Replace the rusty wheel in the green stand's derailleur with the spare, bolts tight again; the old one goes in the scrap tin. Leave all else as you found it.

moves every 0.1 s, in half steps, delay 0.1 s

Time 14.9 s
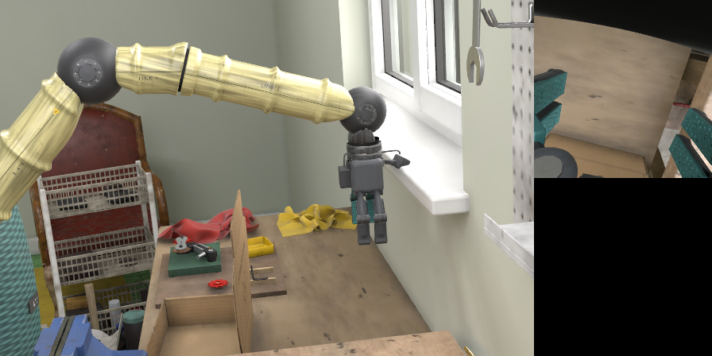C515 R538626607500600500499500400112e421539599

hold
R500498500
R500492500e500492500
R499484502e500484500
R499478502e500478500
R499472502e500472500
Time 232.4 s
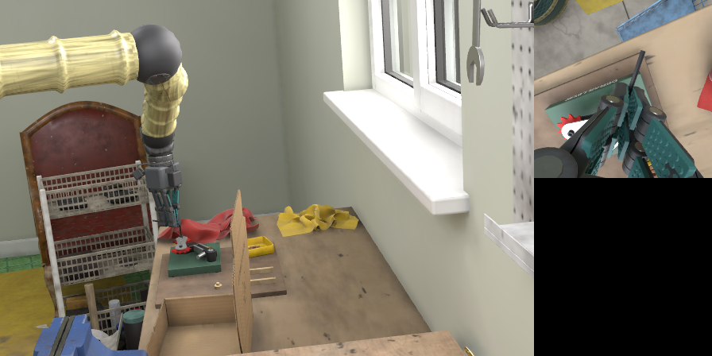C515 R425653747502600497564501577003e441538644

R524498515501602498500
R528498510501602498500
R527498505500602497500
R527498499500602497500
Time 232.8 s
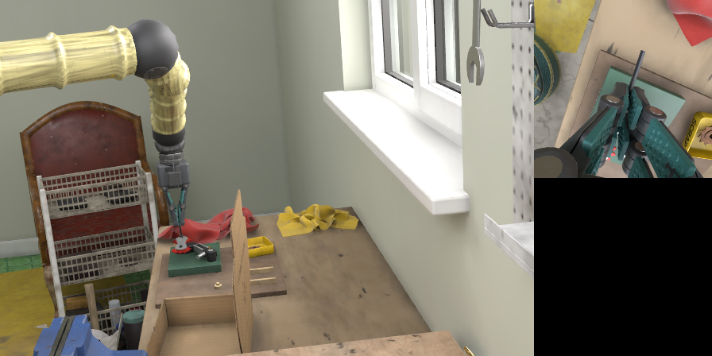C515 R430653750499600496600501510003e439536648

R526498494500600497500
R526498488501600498500
R524498484500598500500
R520498480500596500500
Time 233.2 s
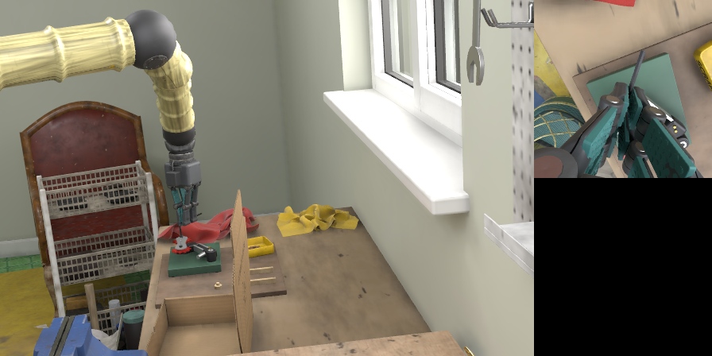C515 R436653749497600498578501438003e439531649

R514498478498594499500
R509498477498592499500
R504500474500592500500e539586417
R499500473500590500500e542596404
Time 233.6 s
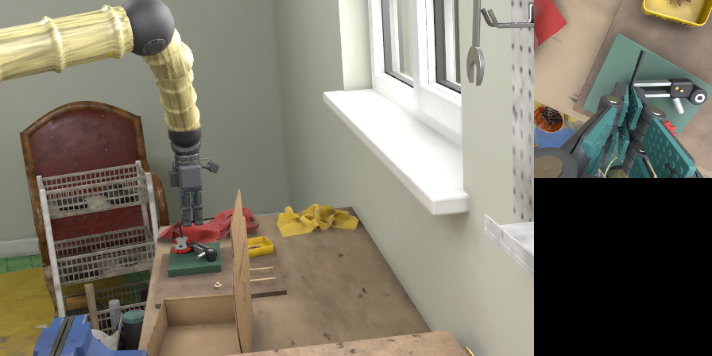C515 R439653744497600500520500402003e439524648

R500504466500596503500e524550434
R495504472500590503500e509500471
R488500480498586499500e504486485
R486500483498582499500e503482487
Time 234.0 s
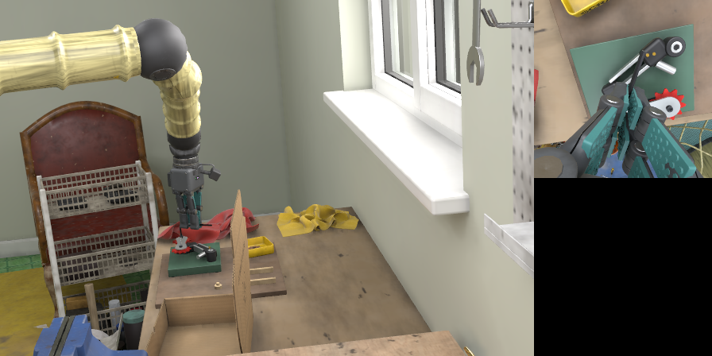C515 R438653738496600503453501412003e445535634

R488500487500566500500e501486496
R491498492499546502500e500492500
R494494495499524502500
R498488499500502500500
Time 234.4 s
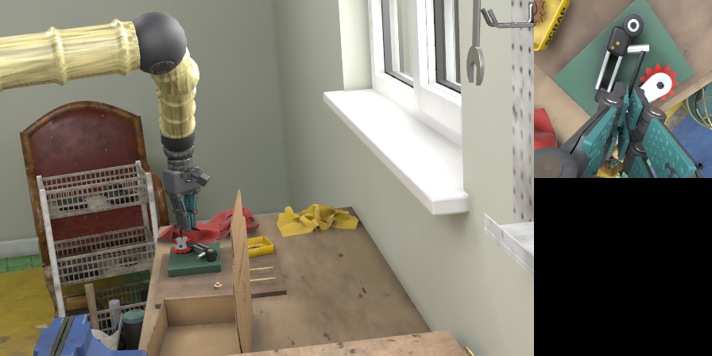C515 R436653736498600503420500440003e445532632

R506490505500466500500
R514494514497432500500e497514513
R514498520497418500500e497522513
R512500523499416502500e496518515
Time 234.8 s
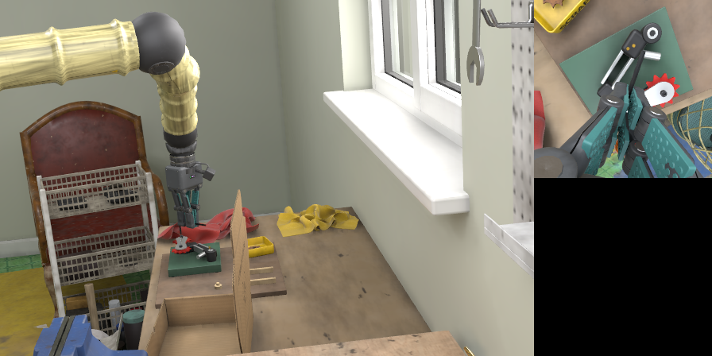C515 R438651737497600501444499417003e445532633

R506500524500414500500e494516519
R502500525500412500500e493520523
R498500527500410500500e494514526
R494502526500408500500e492512525
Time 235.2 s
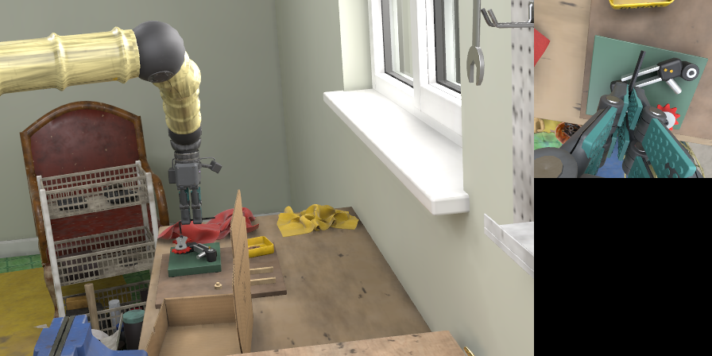C515 R439651743496600499507499400003e444536637

R491500526500406500500
R486498522500406500500
R482498521500404500500e496510517
R477500517500402500500e495518512
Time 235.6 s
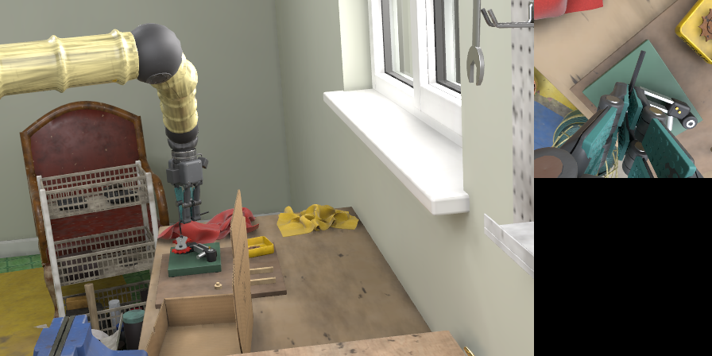C515 R437651748498600497571499429003e442537643

R474502512500400500500e494508516
R472500508500400500500e496500507
R471498504500398500500e498496506
R467502496500396500500e500500503
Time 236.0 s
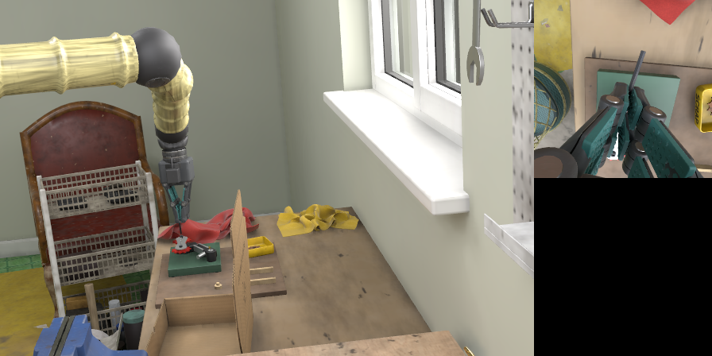C515 R431652750501600496600499497003e441539645

R474498491500398500500e506496492
R476498485499398502500e505494488
R479498482499398502500e506490484
R480502478499398502500e507494482
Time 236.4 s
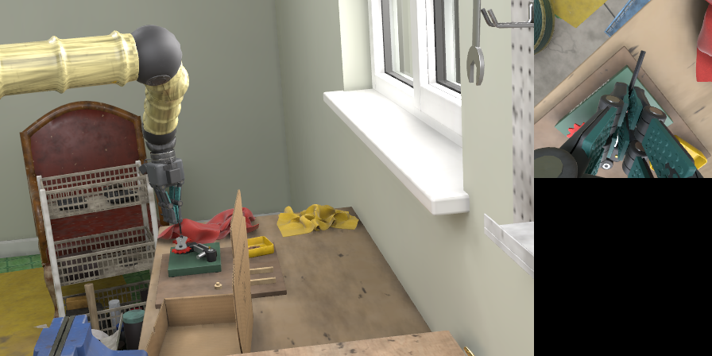C515 R425652748503600498572499569003e441538644

R485500477499400502500e508496478
R492500472499402502500e510496472
R498500472500404500500e512492471
R500500472500404500500e510496469
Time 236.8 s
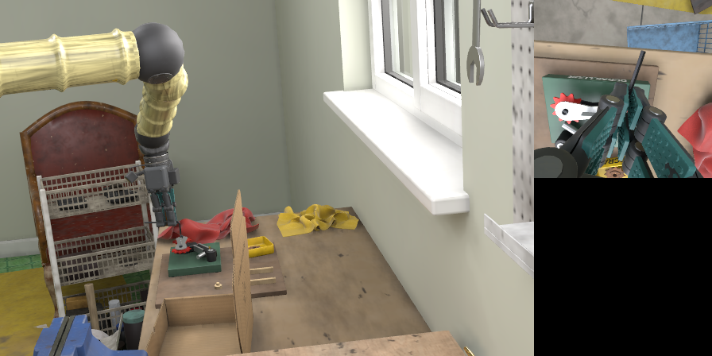C515 R423652742504600501505499600003e443537640

R506500474499406502500e512496471
R511500478499410502500e509498471
R514500480499412502500e509496477
R517500483499412502500e507498477
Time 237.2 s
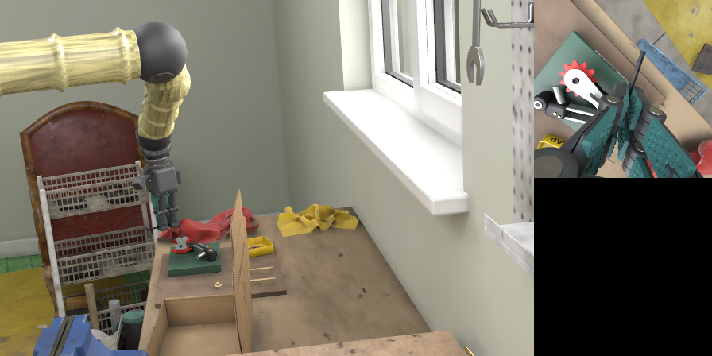C515 R424652737502600503439499579003e445536633

R517500486500414500500e507502477
R519500490500420500500e507502482
R512502495500452500500
R504502498500484500500
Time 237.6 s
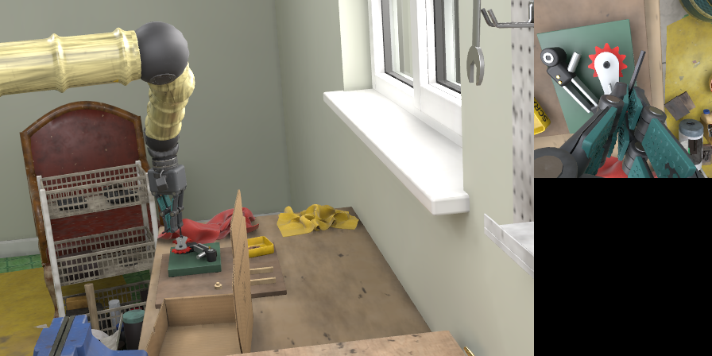C515 R429652734500600504405499531003e447536629

R499502502500498500500
R497504500500504500500
R496504502500512500500
R494506500500516500500
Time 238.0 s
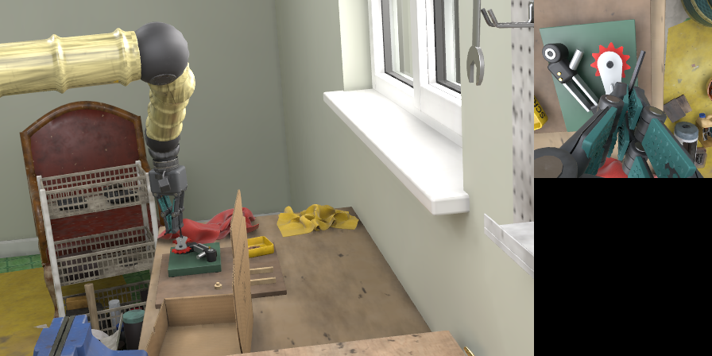C515 R429652734501600504405499530003e447536628

R497504500497506500500
R501502498497492500500
R501500498
R500500497500496500500
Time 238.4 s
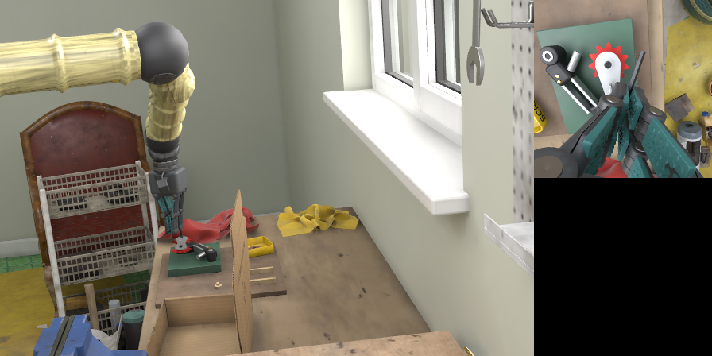C515 R428653734501600503405500532003e446536629

R498500499
hold
R498500499500504500500
R494500500500518500500e502506501
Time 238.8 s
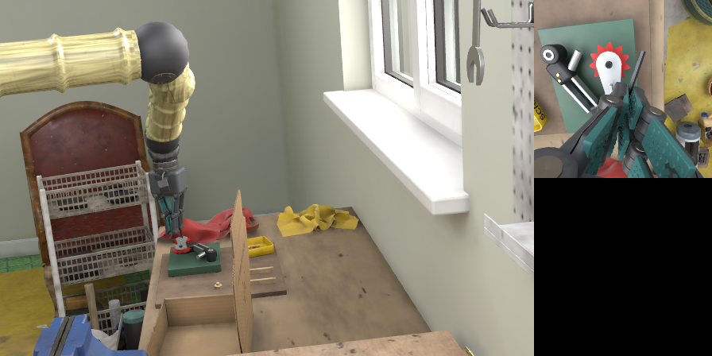C515 R428653734501600504405500531003e446536629

R489500504498536499500
R482500509498560499500e496500517
R481500513500578500500e495506522
R483500517499584502500e493504523
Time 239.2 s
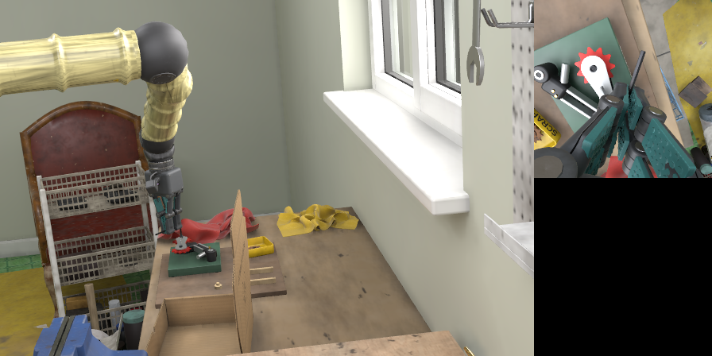C515 R426653736503600503421501562003e446536631

R485500521499588502500e492504528
R486500522500590500500e494504526
R489500525503590500500e492508525
R494500526503592500500
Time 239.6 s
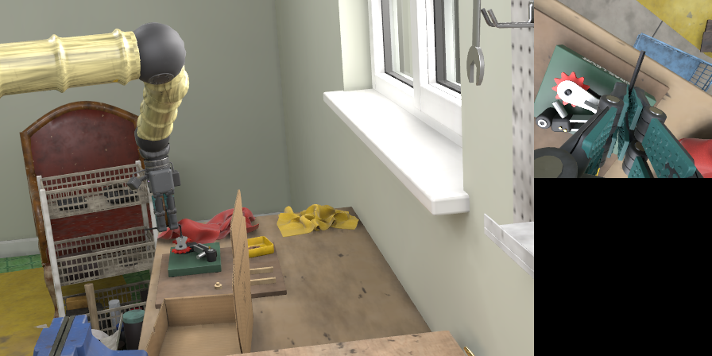C515 R423653740504600500477501597003e444537637

R501500527502596501500
R505500528500598500500
R511500527500598500500
R515500526501600498500
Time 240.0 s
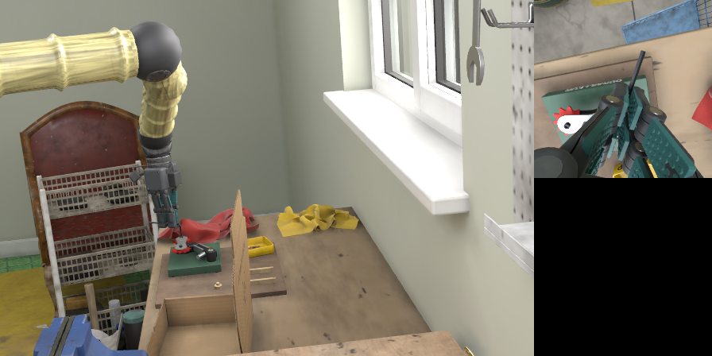C515 R424653746503600497548501588003e441537644

R520498520503602500500
R523498517503602500500
R527498512501602498500
R528498508500602497500
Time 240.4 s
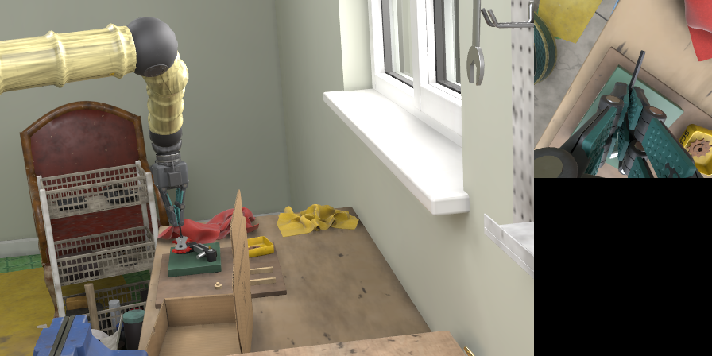C515 R428653750500600496596501529003e439535649

R528498500500602497500
R528498495501600498500
R527498489501600498500
R523498485500598497500
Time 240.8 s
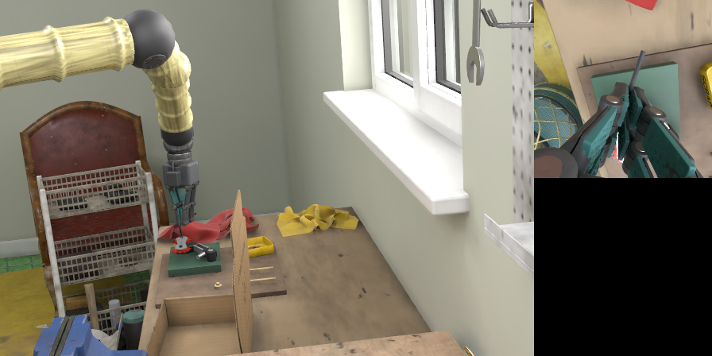C515 R434654749497600497589501454003e438531651

R518498481500596497500
R514498478500594497500e531560432
R511500475500592500500
R509504468502592501500
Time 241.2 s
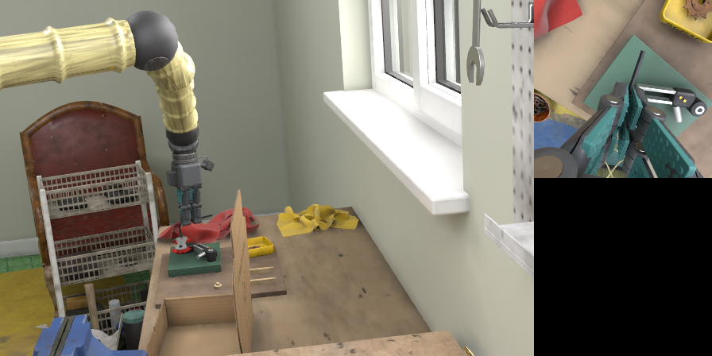C515 R438653745498600499535499406003e441532645

R501500474500590500500e516520456
R495500478498588499500e516528456
R494500476500586500500e509500471
R488500477502586501500e506486481
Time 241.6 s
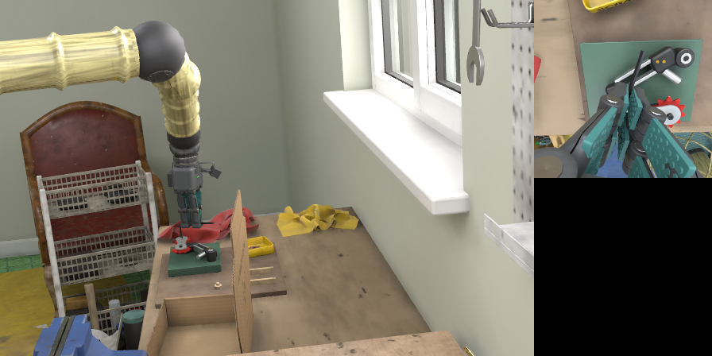C515 R439653740497600501468500405003e445536635

R486500480500582500500e504486483
R486500486497566500500
R489498491497546500500
R495494496499524502500
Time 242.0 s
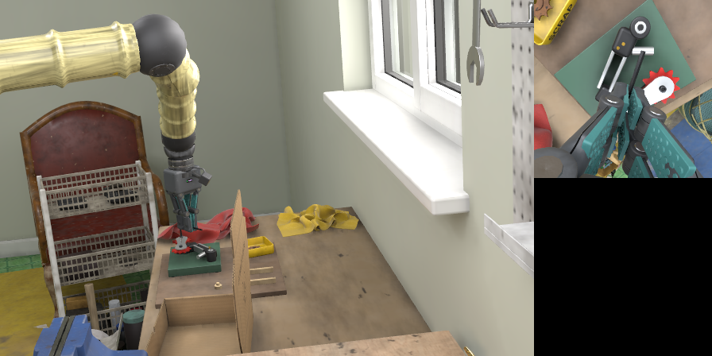C515 R436653736498600503423500436003e445533632

R498488499500502500500
R508490506500466500500e501508498
R513496516499432502500e499516504
R514500520499418502500e497518513
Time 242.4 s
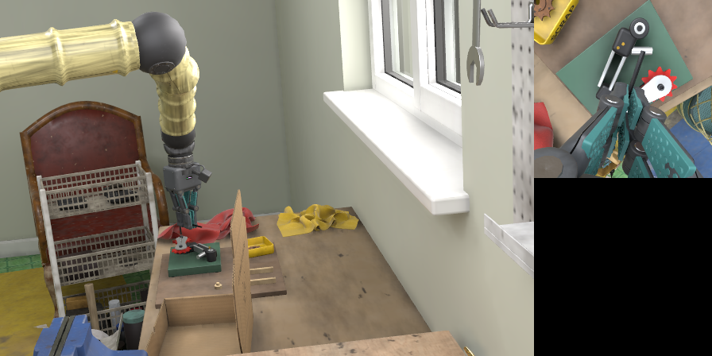C515 R437652736497600502431500427003e445532632

R512502523499414502500e494518519
R508498522500414500500
R502500525500412500500e495516522
R500496528500410500500e495516522
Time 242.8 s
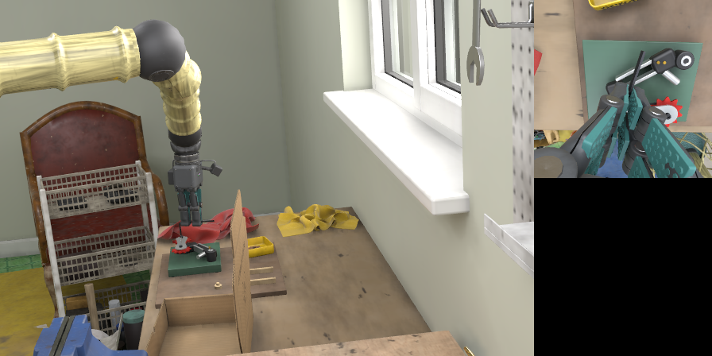C515 R439652741496600500490499401003e444536636

R494502526500408500500
R491500523500408500500e495510522
R485498524500406500500e492514522
R480500520500404500500e492510522
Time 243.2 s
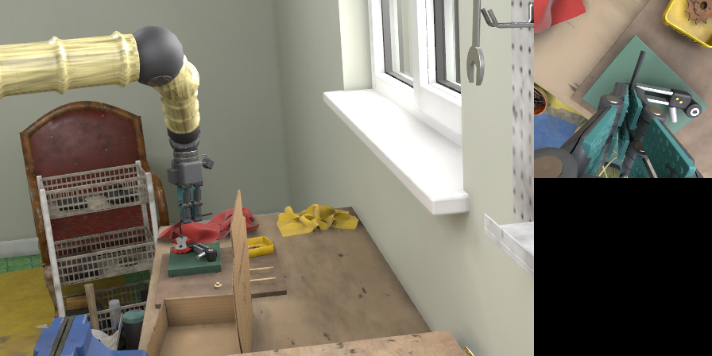C515 R438652747497600497556499417003e442539641

R477500517500402500500e493506518
R473500514500400500500e494500513
R472500508500398500500e496500507
R472500502500398500500e499500502
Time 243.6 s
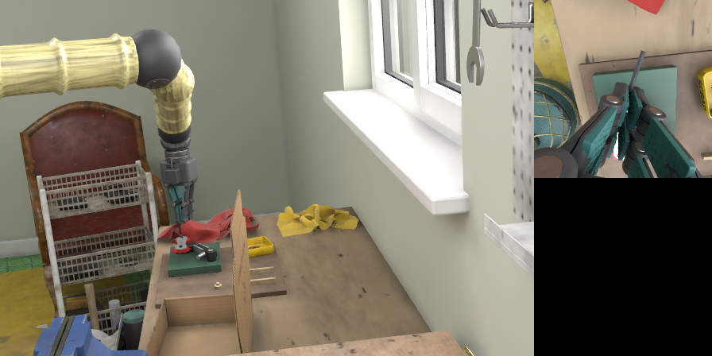C515 R433652750500600496598499478003e441540645

R470502495499398502500e501500496
R472500492499398502500e502496494
R473502485499396502500e505496488
R479498482500398500500e507492482
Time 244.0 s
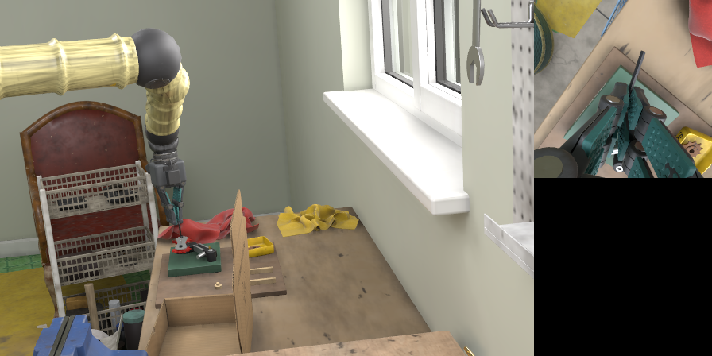C515 R426652749503600497584499554003e441540645

R483498477500398500500e508488478
R485500474499400502500e508490478
R491498474499402502500e511490475
R496502473499404502500e510496469
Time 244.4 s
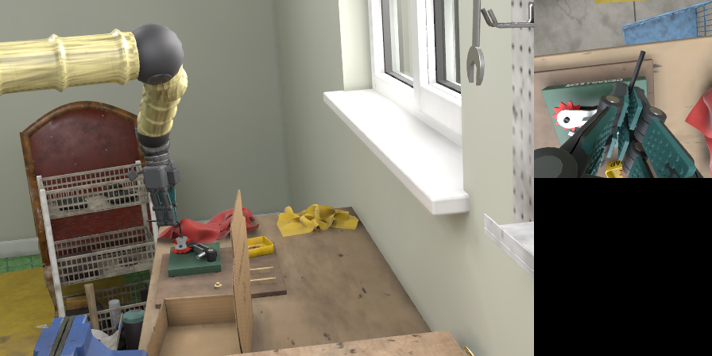C515 R423652744504600500523499597003e443538641

R502500473499406502500e510496469
R506498474499408502500e510494469
R509502477499408502500e509498471
R514500480500410500500e507498477
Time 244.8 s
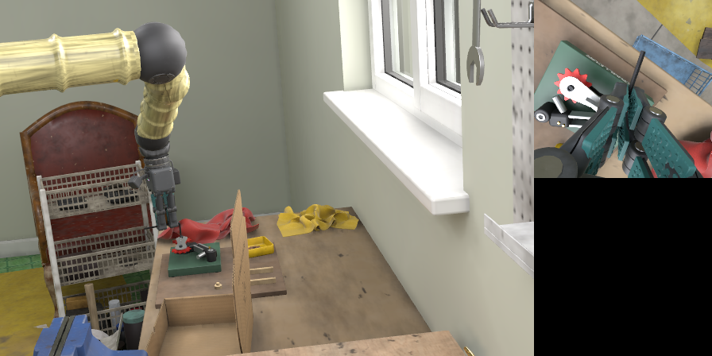C515 R424652738503600502453499588003e445537635

R517500483500412500500e507498477
R519500484499414502500e508500478
R519500490499422502500e504500483
R512500495500452500500
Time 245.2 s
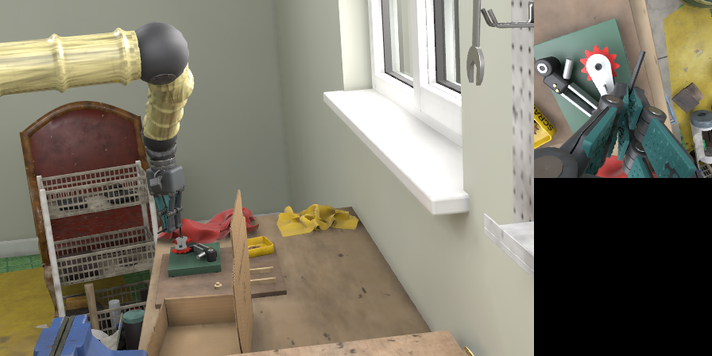C515 R428652734501600503409499541003e446536630

R503502500
R499504502
R499504502500504500500
R496504502500512500500
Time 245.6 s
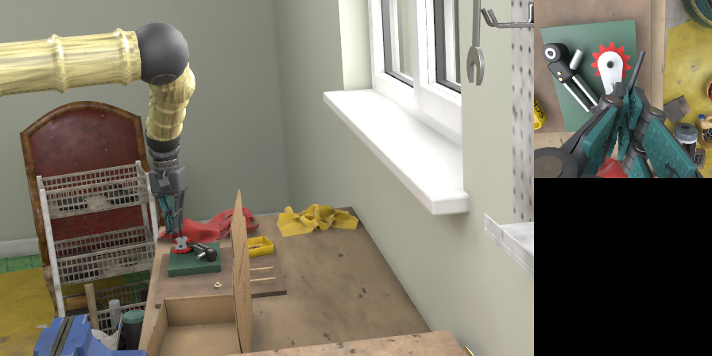C515 R429653734500600504404499529003e447537629

R494506500500516500500
R497502500500504500500
R501500498500492500500
R501500498500492500500
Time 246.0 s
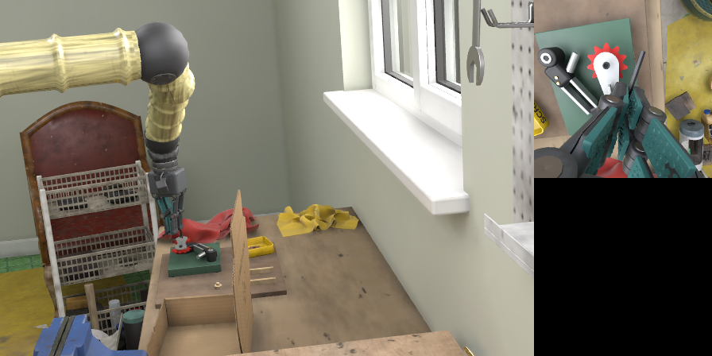C515 R428653734501600504406499534003e446536629

R500500500500496500500
hold
hold
R494500500500518500500e500506503
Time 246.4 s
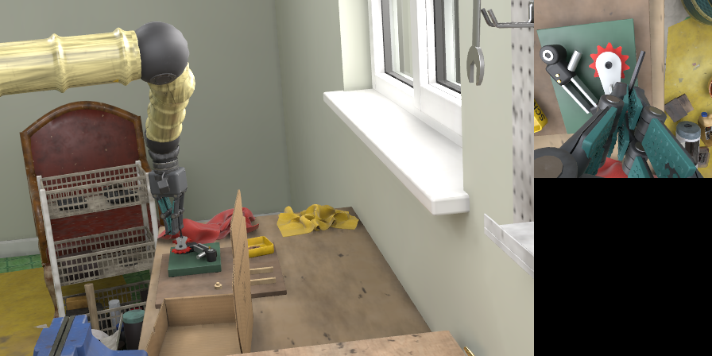C515 R428653734501600504405500531003e446536629

R489500504498538499500
R484500510498560499500e496502517
R481500513500576500500e496504517
R483500517500584500500e495504522
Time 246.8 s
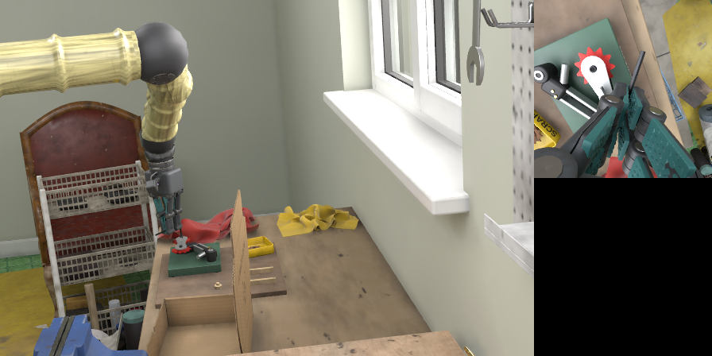C515 R426653736503600503421501562003e446537631

R485500521500588500500e495506525
R488500524502590501500e492506525
R491500526502592501500e492506525
R495500527500594500500
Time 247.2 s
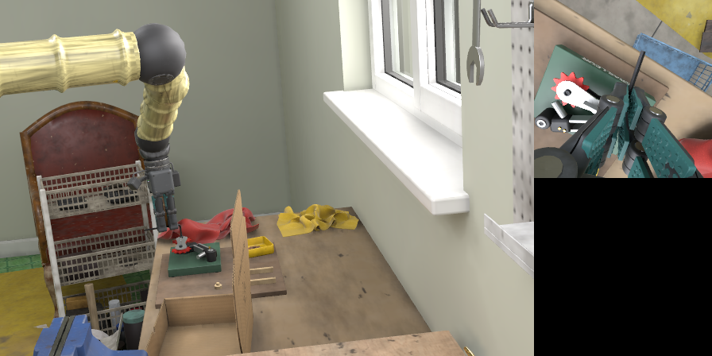C515 R423653740503600500477500597003e444537636

R499500526501594498500
R505500528503596500500
R509500526501598498500
R516500524500600500500
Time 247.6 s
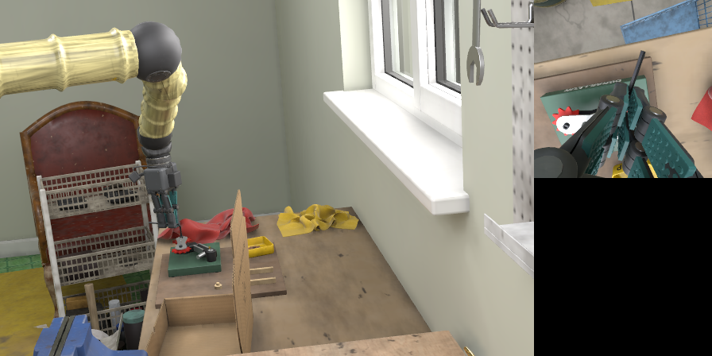C515 R424654746503600498548500588003e441537644

R520498520503602500500
R524498515503602500500
R527498512501602498500
R528498508500602497500
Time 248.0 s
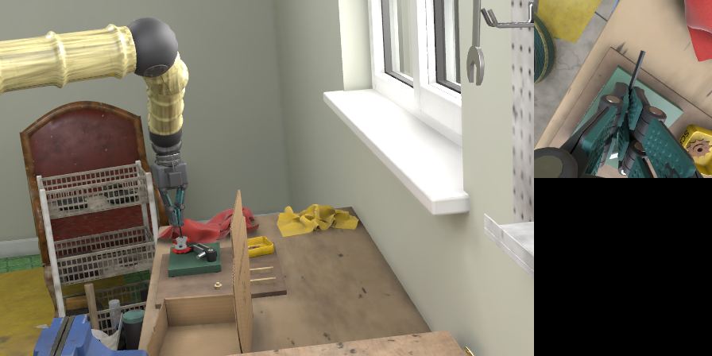C515 R428654750500600496596501529003e439535649

R528498500500602497500
R526498494501600498500
R525498489501598498500
R523498483501598498500
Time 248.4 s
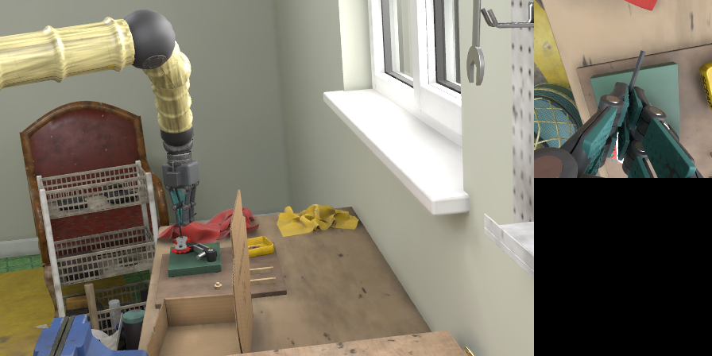C515 R434654749498600497589501454003e438531650

R518498481498596499500
R514498478498594499500e530562436
R509498477498592499500
R510504467502594501500
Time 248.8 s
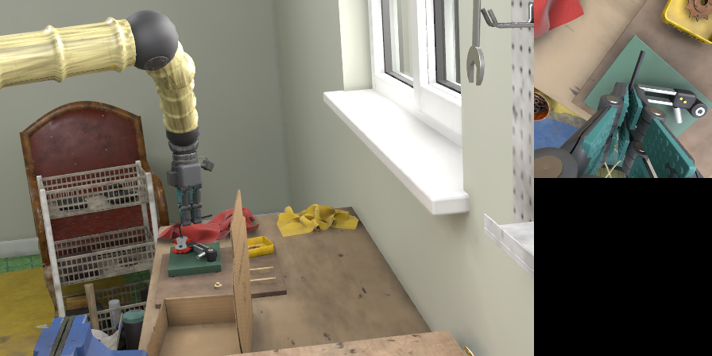C515 R438653746498600499536500407003e441531645

R500504472502592501500e519530450
R495504478498588499500e517532452
R492504475498586499500e509506471
R488504477500586500500e504486485
